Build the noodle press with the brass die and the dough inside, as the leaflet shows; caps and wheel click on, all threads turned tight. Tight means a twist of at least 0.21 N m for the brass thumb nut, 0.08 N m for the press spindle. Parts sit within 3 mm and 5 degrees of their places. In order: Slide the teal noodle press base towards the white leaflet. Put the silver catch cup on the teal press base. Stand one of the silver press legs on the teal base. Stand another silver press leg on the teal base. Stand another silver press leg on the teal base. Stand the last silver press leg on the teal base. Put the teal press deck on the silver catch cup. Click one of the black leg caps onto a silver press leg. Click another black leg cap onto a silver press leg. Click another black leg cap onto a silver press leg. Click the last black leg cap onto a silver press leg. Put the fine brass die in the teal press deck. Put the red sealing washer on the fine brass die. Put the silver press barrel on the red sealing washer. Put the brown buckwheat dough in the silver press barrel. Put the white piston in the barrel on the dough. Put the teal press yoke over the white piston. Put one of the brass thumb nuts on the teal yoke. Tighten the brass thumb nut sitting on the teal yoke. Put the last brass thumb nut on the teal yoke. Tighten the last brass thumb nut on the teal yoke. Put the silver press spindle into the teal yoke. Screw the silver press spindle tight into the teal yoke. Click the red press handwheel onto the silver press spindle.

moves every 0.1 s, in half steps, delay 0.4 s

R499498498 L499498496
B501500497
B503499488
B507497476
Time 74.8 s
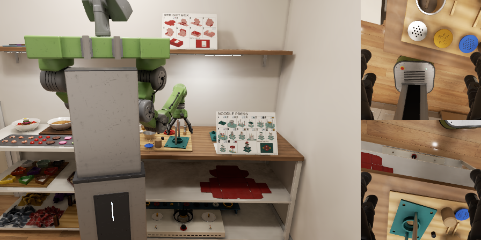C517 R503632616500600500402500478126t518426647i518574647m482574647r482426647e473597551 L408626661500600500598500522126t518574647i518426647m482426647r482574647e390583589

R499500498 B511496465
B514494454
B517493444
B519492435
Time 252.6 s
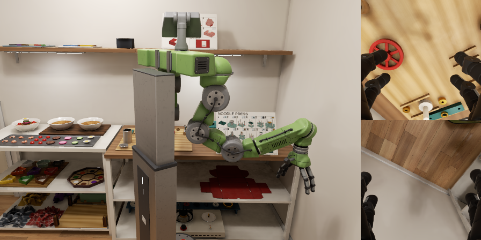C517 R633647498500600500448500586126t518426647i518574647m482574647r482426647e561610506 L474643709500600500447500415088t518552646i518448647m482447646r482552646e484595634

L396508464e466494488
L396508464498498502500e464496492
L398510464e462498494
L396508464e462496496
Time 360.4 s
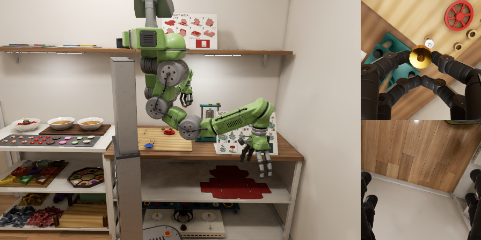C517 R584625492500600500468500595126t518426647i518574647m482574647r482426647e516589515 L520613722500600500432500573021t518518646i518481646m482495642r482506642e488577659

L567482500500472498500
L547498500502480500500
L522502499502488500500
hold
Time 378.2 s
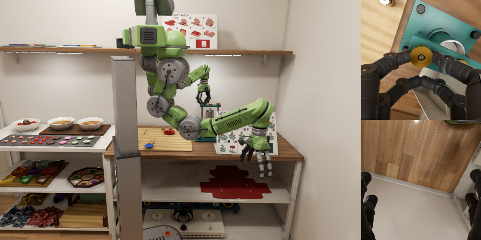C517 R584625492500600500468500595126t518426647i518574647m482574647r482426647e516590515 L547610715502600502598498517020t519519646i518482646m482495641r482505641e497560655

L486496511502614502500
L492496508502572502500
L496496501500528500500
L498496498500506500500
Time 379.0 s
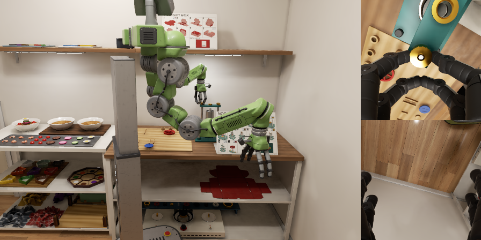C517 R584625492500600500468500595126t518426647i518574647m482574647r482426647e516590515 L542610717501600501542501409020t519518645i518482646m482495641r482505641e494558655

L500496498
L500494498
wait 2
L500492498t500482492i500527488m500515492r500486492
L499488496502492500500t500494498i500510497m500505498r500495498e502508502
L504488491500452498500t500501500i500499500m500499500r500501500
L507490486499412496500t500501500m500499500r500501500
L511492485500390498500t500502500i500499500m500498500r500501500
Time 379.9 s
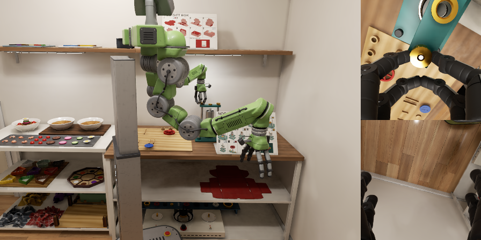C517 R584625492500600500468500595126t518426647i518574647m482574647r482426647e516590515 L542610717501600501542501409020t519518645i518482646m482495641r482505641e495558656

L512500487500386498500t500502500i500499500m500498500r500502500
L514500491500384498500t500505500i500496499m500492501r500508501
L515500495498384498500t500506500i500495499m500487503r500513503
L516500501497384497500t500504501i500496500m500486504r500514504
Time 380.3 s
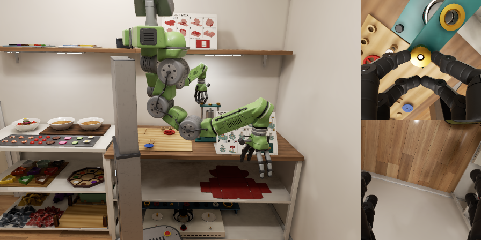C517 R584625492500600500468500595126t518426647i518574647m482574647r482426647e516590515 L543609716501600502575500434025t519520646i518479647m482493642r482508642e496562655

L515500503499386496500t500501500m500488503r500511503
L513500505500384498500m500493502r500507502
L510496510498384498500m500496501
L509498512498386498500
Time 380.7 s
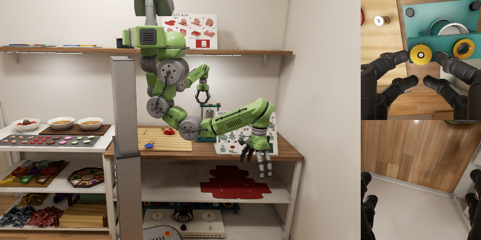C517 R584625492500600500468500595126t518426647i518574647m482574647r482426647e516590515 L547609715501600502599499512035t519526646i518475646m482484643r482516644e498566657

L505498515500386498500m500498501
L503498516500386498500r500501500
L499498516499384496500e505504515
L495498515500386498500e503500512
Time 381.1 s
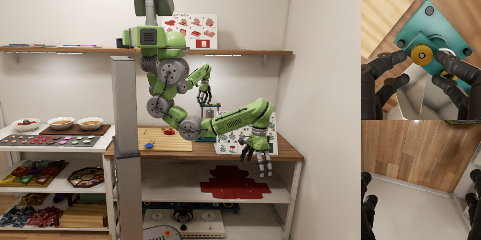C517 R584625492500600500468500595126t518426647i518574647m482574647r482426647e516590515 L550609717501600501558498582036t519526646i518474647m482475646r482525646e502569660

L489498515500386498500e500498510
L488496513500386498500e498498509
L486498509500384498500e495498505
L483500506497384497500e495500503
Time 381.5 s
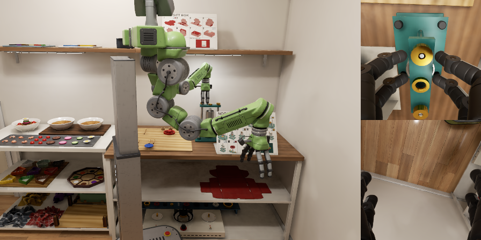C517 R584625492500600500468500595126t518426647i518574647m482574647r482426647e516590515 L551609720501600502489499599036t519526646i518474647m482474647r482525646e503570662

L480498504497384497500e492502502
L480498502500386498500e492502500
L481498498500386498500e491502498
L482498494500386498500e490500494
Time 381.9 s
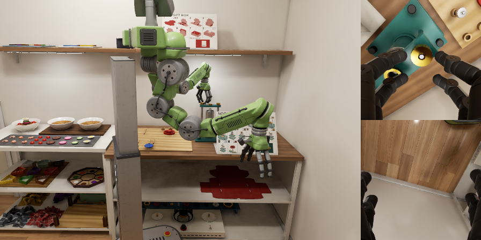C517 R584625492500600500468500595126t518426647i518574647m482574647r482426647e516590515 L548609723501600502413500550036t519526646i518474647m482474647r482526646e502570664

L481498490498386498500
L485498487500384498500
L486502485500384498500
L490502484498386498500
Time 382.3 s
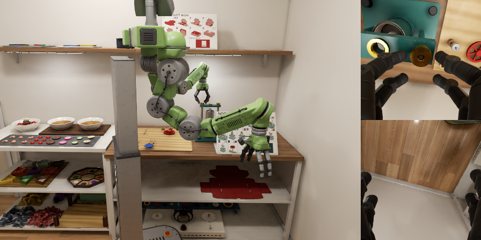C517 R584625492500600500468500595126t518426647i518574647m482574647r482426647e516590515 L545609723501600502405502470036t519526646i518474647m482474647r482526646e500571663

L494504483497392497500
L497504488500432498500
L497500495500474500500
hold
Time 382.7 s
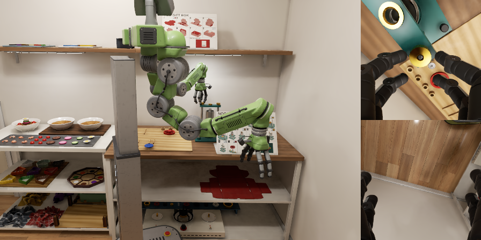C517 R584625492500600500468500595126t518426647i518574647m482574647r482426647e516590515 L542609721501600502449502414036t519526646i518474647m482474647r482526646e499574662

hold
hold
hold
hold
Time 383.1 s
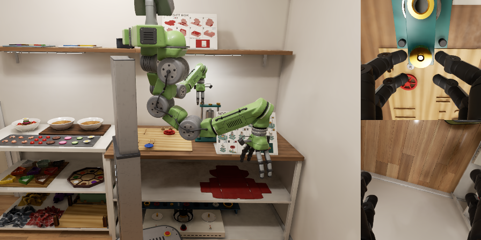C517 R584625492500600500468500595126t518426647i518574647m482574647r482426647e516590515 L541610719501600502498502400036t519526646i518474647m482474647r482526646e498577661

L500500498
hold
L498498498
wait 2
Lt500496501i500506500m500506500r500495501
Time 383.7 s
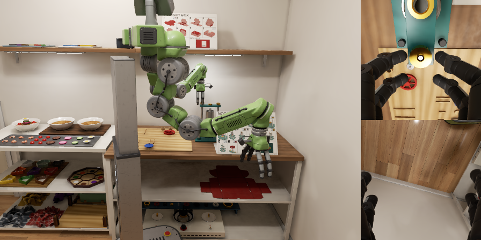C517 R584625492500600500468500595126t518426647i518574647m482574647r482426647e516590515 L542610719501600502498502400036t519526646i518474647m482474647r482526646e498577661

Lt500490501i500511500m500512500r500490501
Lt500489500i500512500r500489500e500496500
L498498498500508500500t500493498i500510497m500511497r500490497
L499498506500548500500t500487494i500522491m500519491r500481491
L503500512502588502500t500478489i500533482m500528484r500472484
L505498513502610502500t500477488i500535481m500525485r500475485
